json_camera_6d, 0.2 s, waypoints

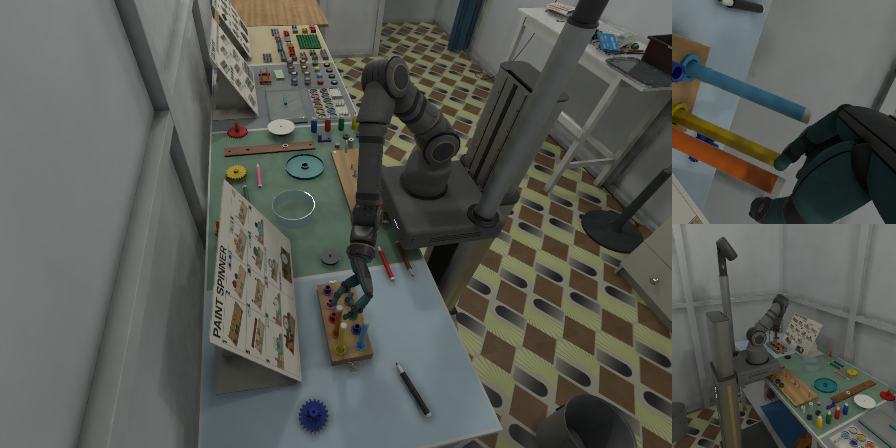R 11 186 788, -70 72 -2, 62 59 -52, 16, tips 12 19 104, 13 60 106, 6 36 62. Base. Camera 858, 5 -67 -74
{"arm": {"position": [0.011, 0.186, 0.788], "rotation": [0.365, 0.376, 0.852, 0.617, 0.588, -0.524], "gripper": 0.016, "thumb": [0.012, 0.019, 0.104], "index": [0.013, 0.060, 0.106], "middle": [0.006, 0.036, 0.062]}, "base": [0.000, 0.000, 0.000]}

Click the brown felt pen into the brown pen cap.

{"arm": {"position": [0.029, 0.160, 0.774], "rotation": [0.356, 0.305, 0.883, 0.675, 0.570, -0.468], "gripper": 0.017, "thumb": [0.013, 0.020, 0.104], "index": [0.013, 0.059, 0.106], "middle": [0.006, 0.037, 0.062]}, "base": [0.000, 0.000, 0.000]}
